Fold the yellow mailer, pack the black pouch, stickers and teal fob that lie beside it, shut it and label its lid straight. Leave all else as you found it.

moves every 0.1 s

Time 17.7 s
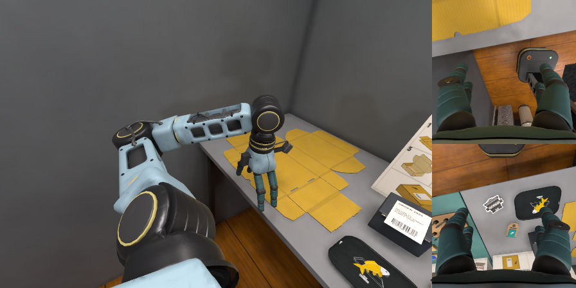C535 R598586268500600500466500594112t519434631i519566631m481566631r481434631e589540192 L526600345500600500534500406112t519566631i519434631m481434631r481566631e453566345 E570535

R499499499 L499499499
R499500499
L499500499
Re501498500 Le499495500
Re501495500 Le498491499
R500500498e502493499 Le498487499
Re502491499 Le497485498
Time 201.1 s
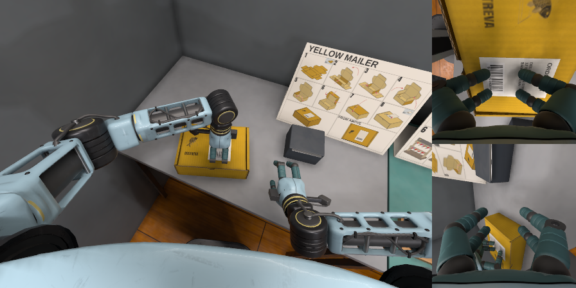C559 R548636306507561579495579439051t519466631i519533631m481533631r481467631e616578255 L502647332499600499508501600037t519527611i519473611m481473611r481526611e433585301 E506559

hold
L499500499t500501501r500501501
L499493500
L500490509r500502502
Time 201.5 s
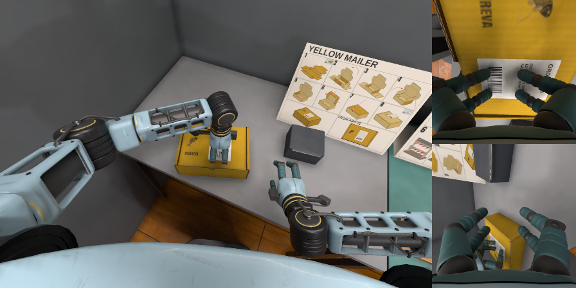C559 R548636306507561579495579439051t519466631i519533631m481533631r481467631e616578256 L503647332500600500508500600036t519526610i519473611m481474611r481526610e433585301 E506559

L500490518
L500496520
L500504517r500499500
L500510510r500499499
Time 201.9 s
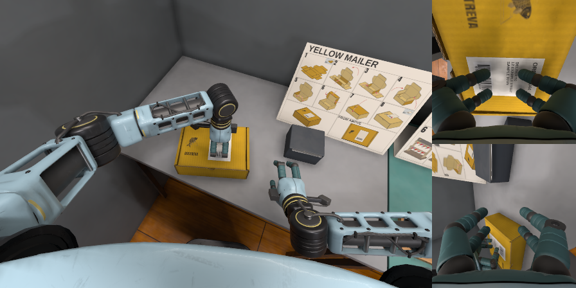C559 R548635306507561579495579439051t519466631i519533631m481533631r481467631e616578255 L503645337500600499508501600037t519527611i519473611m481474611r481527612e435583302 E506559

L500512505
L499510501
Lr500501501
Lr500502502
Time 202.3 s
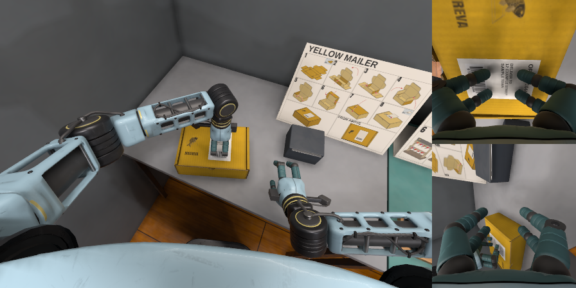C559 R548636306507561579495579439051t519466631i519533631m481533631r481467631e616578256 L503647340500600501507499600036t519525610i519474611m481474611r481525609e437583303 E506559

hold
Lt500502502
Lr500503502
L499507499t500503503r500503503
hold
L499506499r500504503
L499496499m500499501
L498485499r500505504
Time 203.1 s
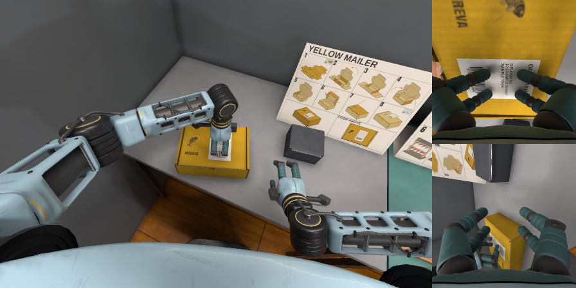C559 R548636306507561579495579439051t519466631i519533631m481533631r481467631e616578256 L503647340500600501507499600036t519526610i519474611m481474611r481525610e437583303 E506559

L491473499t500504503
L481463498499500499500t500501501r500501501
R499499498 L464465496500500498500t500499499r500498499e460487500
L449472494t500498498m500501499r500498498e448488494
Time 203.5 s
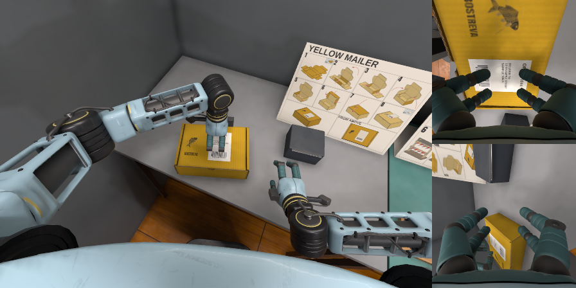C559 R548635306506562579495579439051t519466631i519533631m481533631r481467631e616577255 L499638339501600500507500600038t519528612i519474611m481473611r481529613e430581303 E506559

L439478494499500497500r500498498
L434481494
L433482494499500498500
L432482494499500498500
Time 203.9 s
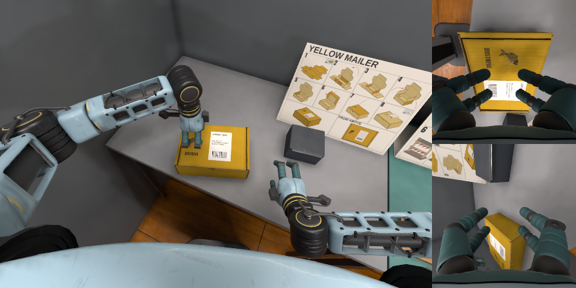C559 R548636306506561579495579439051t519466631i519533631m481533631r481467631e616577255 L481632337504600500507500600037t519527611i519474611m481474611r481527611e413577298 E506559

L433483494499500498500
L434483494499500498500
L442485495499500498500
L453488496
